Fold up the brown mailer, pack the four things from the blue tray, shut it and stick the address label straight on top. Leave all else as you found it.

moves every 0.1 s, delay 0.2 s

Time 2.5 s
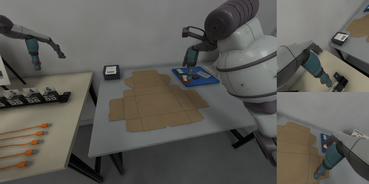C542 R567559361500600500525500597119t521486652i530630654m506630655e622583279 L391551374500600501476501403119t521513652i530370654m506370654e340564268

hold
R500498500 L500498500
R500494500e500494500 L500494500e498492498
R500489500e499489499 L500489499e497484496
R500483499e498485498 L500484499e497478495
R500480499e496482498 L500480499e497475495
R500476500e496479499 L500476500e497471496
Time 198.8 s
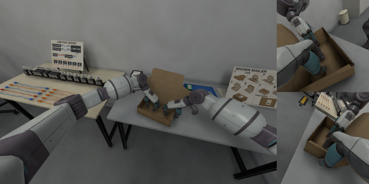C542 R567652359504600498413505549044t522532653i530597654m506597655e646589255 L530653381501600499413501550025t522463652i530418654m506417654e422593330

R504502499502500503500t500502500
R504502499501500502500t500502500m500499500
R504501499501500502500
R503501499501500502500t500502500i500499499
R503501499500500502500
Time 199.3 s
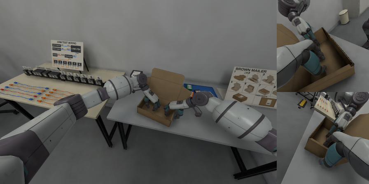C542 R569652358500600501413500549043t522535653i530598655m506597655e647590251 L530654381501600499413501550025t522463652i530418654m506417654e422593330

R503502500500500502500
R503502500t499501500i501500500
R503502499501500501500
R503501499501500502500
R503501500t500501500m500499499
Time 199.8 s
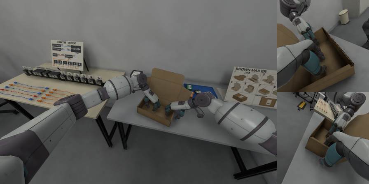C542 R570652357497600502413496549041t521537653i530598655m506598655e648590248 L530654381501600499413501550025t522463652i530418654m506417654e422593330

Ri499500500
R501501501t500501500
Rm500499500
Rt500501500m500499500
Rm500499500
R501502501t500503499i500495500m500497500
R502502500t501514496i500487499m500493499
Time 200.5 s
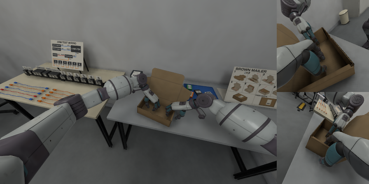C542 R570652357496600502413495549040t521538653i530599655m506599655e649590247 L530654381501600499413501550025t522463652i530418654m506417654e422593330

R503501500t503526490i500479496m500489497
Rt503527489i500477496m500488497
Rt502519492i500477495m500488497
hold
R502501500t502518492i499479495m501490498
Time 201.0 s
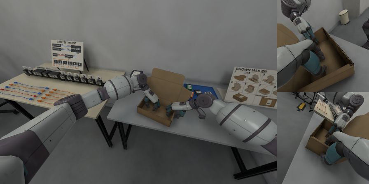C542 R571652357496600502413495549015t523554648i530590654m506591653e649590247 L530653381501600499413501550025t522463652i530418654m506417654e422593330

Rt502518492m501492498
Rt502517492i500484496m500493499
Rt502517493i500486497m500495500
R500500501m500495499
R503500500t503519492i500485496m500494499
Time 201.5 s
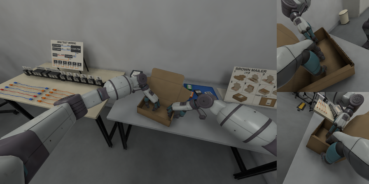C542 R571653357496600502413495549004t523559648i530582653m506583653e649590247 L530653381501600499413501550025t522464652i530418654m506417654e422593330

R503501500t503520491i500483495m500492498
R502501500
R502501500i500481495m500491497
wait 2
R500501501t502518491i499482494
R495500504498500497500t501509496i499491498m500495499e498495509
R489499507497500495500t500501500i500501500m500501500
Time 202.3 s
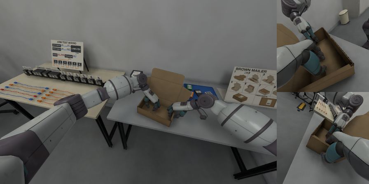C542 R572652356495600503413495549003t523560648i530583654m506584653e649590246 L530653381501600499413501550025t522463652i530418654m506417654e422593330

R489499507t500500499
Ri501503500
Rt501504498m500502500
Ri500502500m500503500
Rt501500498i500505500m500505500
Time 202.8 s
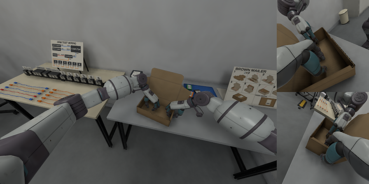C542 R569652358500600500413500549012t522552650i530584654m506584653e648589251 L530654381500600500413500550026t522465652i530420654m506417654e422593330

Rt500489501m500504501
Rt500481502i500502501
Rt499479503i499499501m500500501
Rt499489502i499498500m500498500
Rt499497501i500497500
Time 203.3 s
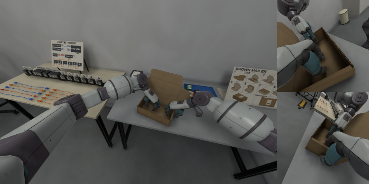C542 R569652358500600500413500549031t522538652i530589655m506590654e648589251 L530654381500600500413500550026t522465652i530420654m506416654e422593330

R501502501t500501500i500497500m500498500
R501502500i500497500m500497500
Rm500497500
hold
hold
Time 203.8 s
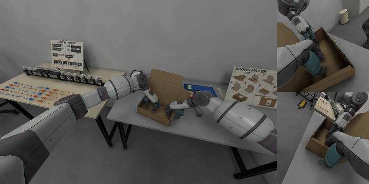C542 R569652358500600500413500549033t521532653i530584655m506586654e648589251 L530654381500600500413500550026t522465652i530420654m506416654e422593330

R498484500
R497466498
R496456498
R497461495
R502475487e510485493
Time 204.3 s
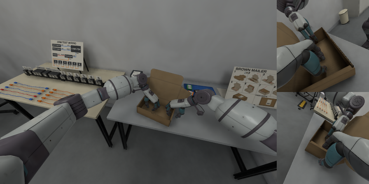C542 R568642357500600501413500549032t521532653i530584655m506585654e650585251 L530654381500600500413500550026t522465652i530420654m506416654e422593330

R506492480
R506507485
R503516495
R501521501
R502524501
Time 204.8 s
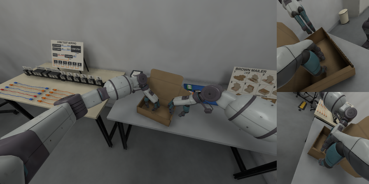C542 R569635350500600501413499549032t521532653i530584655m506584654e653582246 L530654381500600500413500550026t522465652i530420654m506417654e422593331

R503523500m500503504
Rm500503504
Rm500504505
Rm500504506
Rm499505507
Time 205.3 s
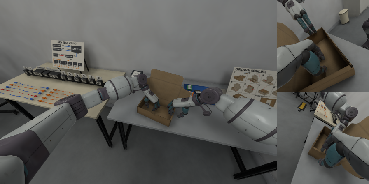C542 R568637352498600503413497549030t521532653i530584655m506580649e654583246 L530654381500600500413500550026t521465652i529419654m506417654e422594331

Rm499506508
R506517498m499507508
R506505499m499508509
R507494503m499510510
R516493522m500510508
R524497540m500508504e491495524
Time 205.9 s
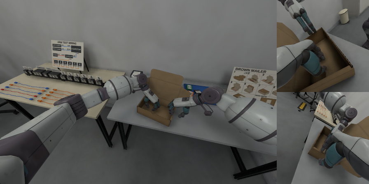C542 R569635351499600502413498549032t521532653i530584655m505584657e654582245 L530654381500600500413500550026t521465652i530420654m506417654e422593331

R519506533m500498497
R507515514m500494494
R502520502m500494495
R503523499m500495497
R504524499
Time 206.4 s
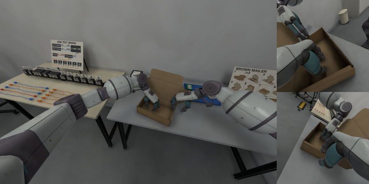C542 R576636362498600501413498549033t521532653i530583654m505587655e651582252 L530654381500600500413500550026t521465652i530419654m506416654e422593331

Ri500502501
Ri500503502m501496499
Ri500504502
hold
Ri500505503
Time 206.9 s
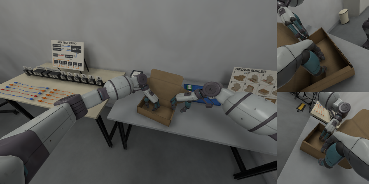C542 R576636362496600502413496549032t521532653i530582653m506586655e651583252 L530654381500600500413500550026t521465652i529419654m506416654e422594331

R504520498m500496499
R504508498i500506503m500495499
R501496499 L500509501
R489495500 L500499501
R478498501 L499485501
R480509499i500498499m500500499e494501508 L500465500t500502501
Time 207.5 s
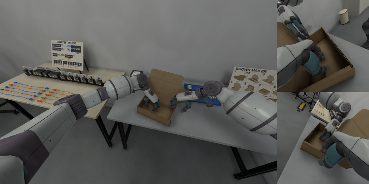C542 R574634361498600500413499549033t521532653i530587656m506583654e650582251 L530653380500600500413500550027t521466652i530419654m506416654e421593330

R490517496i500497498m500503500 L499451500i500499500m500499500
R497522494m500503501 L494450498500498500500t500501500i500499500
R498524495t500501500i500495499m500500501 L486456497499495500500e478482502
R498515498t500504500i500495500m500496501 L474465496499490498500e463486494
Rm500495500 L462478494499485497500
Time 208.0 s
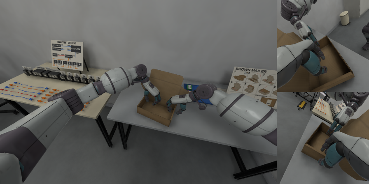C542 R569642360500600500413500549031t521532653i530584654m506584654e648585252 L527631380500600500412500547031t521468653i530416655m506416654e415585332

Rt500504500i500496500m500495500 L454489492499482496500
Rt500503500i500495500m500495500 L452494491499482496500
Rt500503500i500495500m500495500 L452497491499482496500
R501502500t500503500i500495500m500495500 L453498491499482497500e445491466
Rt500504500i500495500m500495500 L453498491499482497500e447487465
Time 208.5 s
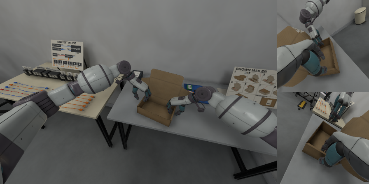C542 R568644359500600500413500549018t522537653i530576655m506576655e648586252 L505623376506600501402506518031t521468653i530416655m506415654e387582320

Rt500504500i500495500m500495500 L453497491499482496500e450485463
Rt500504500i500495500m500494500 L452498491499482496500
Rt500504500i500495500m500494500 L454497492499482497500
Rt499499500i500494500m500500499 L460498492499485497500
Rt500506498i500496498m500498498 L469498494500488498500
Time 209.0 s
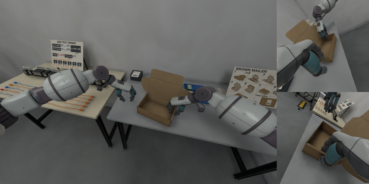C542 R569644359500600500413500549007t522541654i530569655m506569656e648586252 L478621372512599503402512482031t521468653i530416655m506415654e361574300

Rt501514496i500493497m500496498 L482500497500493499500
Rt502520493i499491495m500494497
Rt502518495 L500501500
Rt502517495i499489496m501493498
Ri500489496m501493498
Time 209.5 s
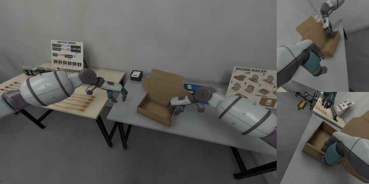C542 R568644359500600500413500549004t522543653i529568654m506568654e648586252 L472621371513599504405514474031t521468653i530416655m506415654e353569292

hold
R499500499
hold
hold
hold
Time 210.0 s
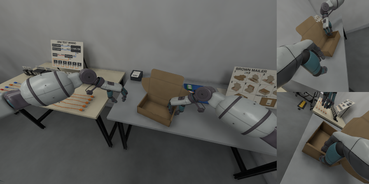C542 R568644359500600500413500549004t522543653i530568654m506568655e648586252 L472621370513599504404514474031t521468653i530416655m506415654e353569292

R501500501500497500500
R502500504500494500500
R503500507500491500500
R504501509499489500500
R504501510499488500500
R503500510500488500500
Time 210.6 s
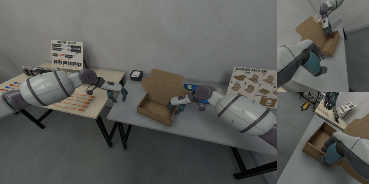C542 R570644361500600500408500538004t523543653i530568655m506567654e646586255 L472621371513599504404514474031t521468653i530416655m506415654e353569292

R501500508500490499500
R501500506500492499500 L500500500
R500500503
hold
R500500500t499517494
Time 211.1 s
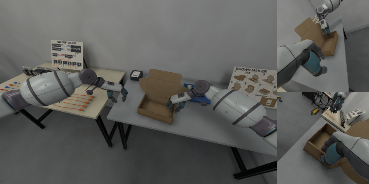C542 R570644365500600500403500523004t523543653i530569655m506566654e642586261 L472621371513599504404514474031t521468653i530416655m506415654e353569292

hold
hold
R500501502500497500500
R501500504500494500500
R501500505500493500500
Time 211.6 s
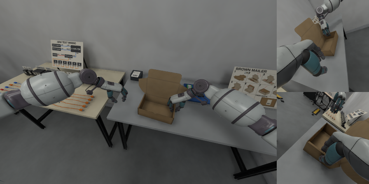C542 R571644366500600500402500522004t523543653i530569655m506566654e642586262 L472621371513599504404514474031t521468653i530416655m506415654e353569292

R501500506500493500500
R501500505499493500500
R501500504499495500500t499513496i500491497m500497498
R500500502500502500500t500504499i500497499m500499499e501496501
R501500501500507500500t500499500i500501500m500501500
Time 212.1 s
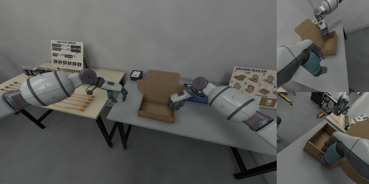C542 R571644368500600500401500510004t523543653i530569655m506566654e639586267 L472621371513599504404514474031t521468653i530416655m506415654e353569292

R501500500500506500500
Rt500499500i500501500
Ri500501500m500501500
R500498500t500498500i500503500m500503500
R500486500t500494500i500508500m500510500
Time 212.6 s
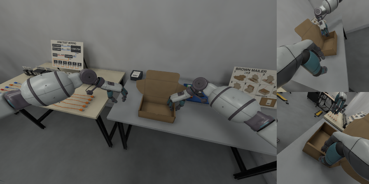C542 R571644368500600500402500517009t523540653i530571655m506569655e640586265 L472621371513599504404514474031t521468653i530416655m506415654e353569292

R500471500t499490500i500511500m500513500
R500460500t499493500
R500459500t499497500
R500472500t500501500
R500490500t500502500
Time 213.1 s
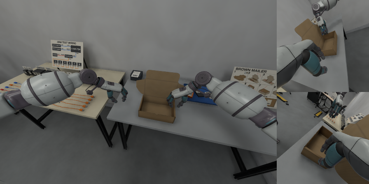C542 R571627369500600500402500517030t522532653i530582655m506582655e642581266 L472621371513599504404514474031t521468653i530416655m506415654e353569292

hold
hold
hold
hold
R517496491t500497500i500503500m500503500e512493488 L486497488
R534492481t500494500i500507500m500507500e521489476 L472495477
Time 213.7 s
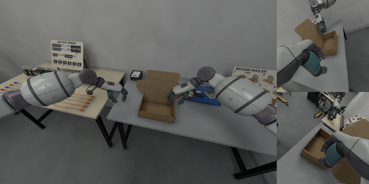C542 R571626368500600500402500517028t522534653i530582655m506582655e642580266 L472621371513599504404514474031t521468653i530416655m506415654e353569292

R543489474t500490500i500509500m500510500e524489469 L464492470
R541490472500499500500t500489500i500511500m500511500e522491469 L465492469
R539492471t500489500i500511500m500511500 L465494471
R536493471499499500500t500491500i500508500m500508500 L466495474
R532494471t500495500 L468495476
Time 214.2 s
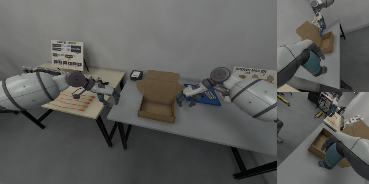C542 R590622356500600501401500517054t522521653i530596655m506596655e654574251 L455617357513599505404514474031t521468653i530416655m506415654e340553276

R527495473499499500500 L473495478
R516496483 L484497486
L494499496
hold
R500502503
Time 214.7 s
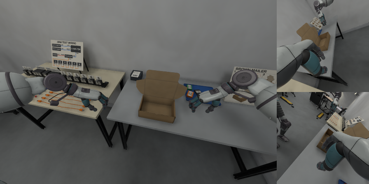C542 R601619345500600500401499515063t521516653i530599655m506600655e659572240 L444615348513599505404514474031t521468653i530416655m506415654e334539265

hold
hold
R501498498 L500499498
L500499499
hold
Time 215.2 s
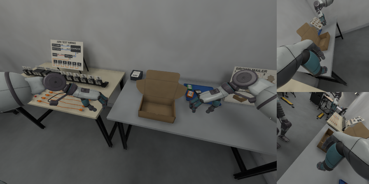C542 R601619345500600500401500515063t521516653i530600655m506600655e659572239 L444615348513599504404514474031t521468653i530416655m506415654e334540265

hold
hold
hold
B503499500
B511494500
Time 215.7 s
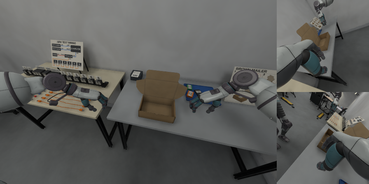C542 R602619345500600500401500515063t521516653i530600655m506600655e659571239 L444615348513599504404514474031t521468653i530416655m506415654e334539264

B524488500
L503501502 B537482501
B547477501
B553473501
B556471501
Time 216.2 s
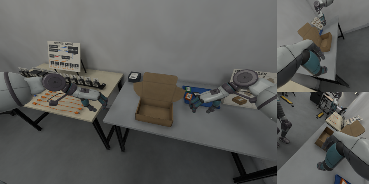C542 R602619345500600500401500515063t521516653i530600655m506600655e657571237 L444615348513599504404514474031t521468653i530416655m506415654e332539262

B556472501
B553474501
B547477501
B538481501
B526487501
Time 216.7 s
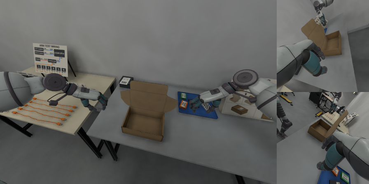C542 R601619345500600499401500515063t521516653i530600655m506600655e659571239 L444615348513599504404513474031t521468653i530416655m506415654e334539264

B513493500
hold
hold
hold
hold
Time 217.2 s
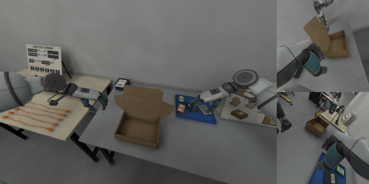C542 R602619345500600500401500515063t521516653i530600655m506600655e659571240 L444615348513599504404514474031t521468653i530416655m506415654e334539265

hold
hold
hold
hold
hold
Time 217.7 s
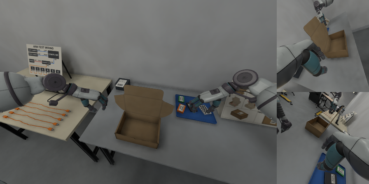C542 R602619345500600500401500515063t521516653i530600655m506600655e659571239 L444615348513599504404514474031t521468653i530416655m506415654e334539264

hold
R510504520500499500500t500499500i500501500m500501500
R518508539500498500500i500502500
R522510548500496500500
R522510548500494499500t500499500e477501546
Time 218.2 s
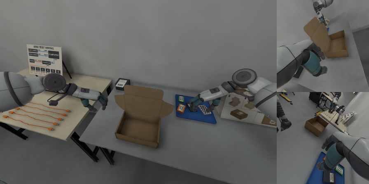C542 R606621355499600500401499513065t521515653i530601655m506601655e656573246 L444615348513599504404514474031t521468653i530416655m506415654e334539265

R522509548500493499500e473497550
R522509547501492499500e469495551
R521511546501493499500e466493551
R520514545501493498500
R515521535501494498500
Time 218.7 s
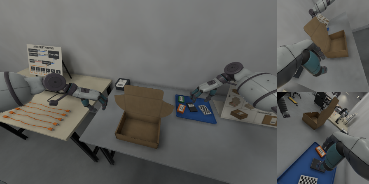C542 R617626377498600500400498502066t521515653i530601655m506601655e642572271 L444615348513599504404513474031t521468653i530416655m506415654e334539264

R510527524501495498500
R506521512500497498500
hold
hold
hold
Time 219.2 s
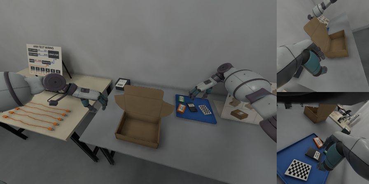C542 R622635387499600499400499494066t521515653i530601655m506601655e627571287 L444615348513599504404514474031t521468653i530416655m506415654e334539264

hold
hold
R499501501
R499501502
hold
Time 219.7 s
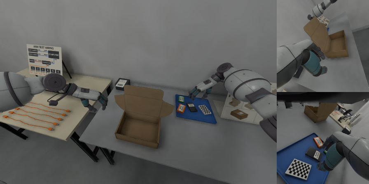C542 R622635388500600500400500495066t521515653i530601655m506601655e628571287 L444615348513599504404514474031t521468653i530416655m506415654e334539264

hold
hold
R494513493500500501500i500499500
R488525487500500502500
R486533485500501502500
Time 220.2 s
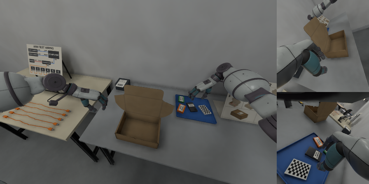C542 R621637387499600500400499494066t521515653i530601655m506601655e628572286 L444615348513599504404514474031t521468653i530416655m506415654e334539264

R488531489500501502500t500501500e505517487
R493532493e498513495
R497528497
R499517500
hold
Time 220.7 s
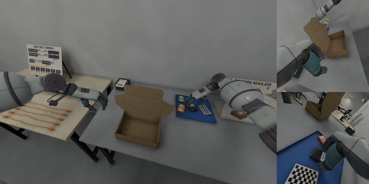C542 R616653382497600499400497495065t521515653i530601655m506601655e628581282 L444615348513599504404514474031t521468653i530416655m506415654e334539264

hold
Rt500503500i500497500m500496500
Rt500507500i500493500m500493500
Rt500510500i500490500m500490500
Rt500512500i500489500m500489500
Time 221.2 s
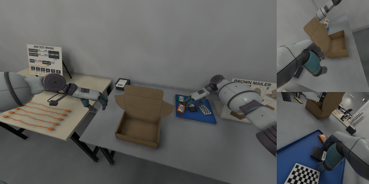C542 R616654383498600500400498495059t522517653i530596655m506596655e628581282 L444615348513599504404514474031t521468653i530416655m506415654e334539265

Rt500512500i500494500m500495500
Rt500502499i500498499m500500499
Rt500508499i500495499m500499499
Rt501513498i500492498m500497499
Rt501516498i500491498m500496499
Rt501517498i500491498m500495499
hold
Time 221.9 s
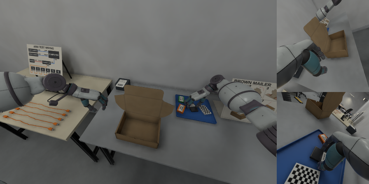C542 R617654383499600500400499495051t521518653i530589654m506590654e628581282 L444615348513599504404514474031t521468653i530416655m506415654e334539265

hold
R499501500
R499496500
R500491500
R501485500
R500478499
R499471499
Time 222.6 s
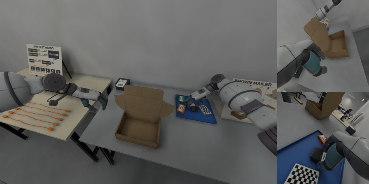C542 R616650382497600500400497495051t521518653i530590654m506590654e629580281 L444615348513599504404514474031t521468653i530416655m506415654e334539264

R498460497e514485493
R494452492e520483488
R484459479500501501500e527492474
R473475464500503501500e531503461
R467488455500504501500e531508454
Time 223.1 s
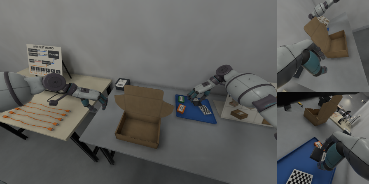C542 R613631378498600500400498496051t521518653i530590654m506590654e638574274 L444615348513599504404514474031t521468653i530416655m506415654e334539264

R464493453500505501500e527507455
R463498453499506502500e523507457
R463497454499506502500e521504460
R463498453499506502500e518503462
R463498453499506502500e516501464
